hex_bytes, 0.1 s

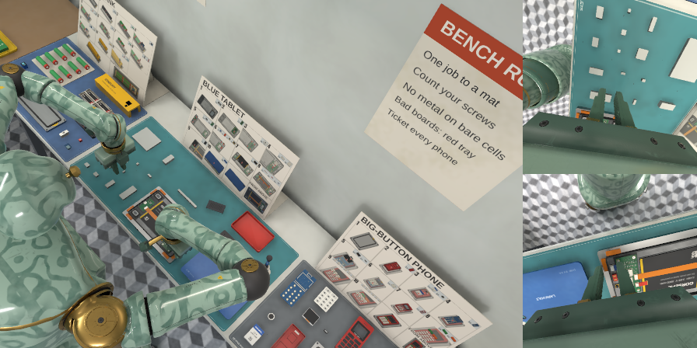R -78 1248 493, 0 100 1, -72 0 69, 24. L -277 1196 740, 0 100 0, 69 0 73, 17. Base. Camera 1282, 13 84 53, 99 -15 0

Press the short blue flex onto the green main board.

800800800800800800C72800800800800800800D95800800800
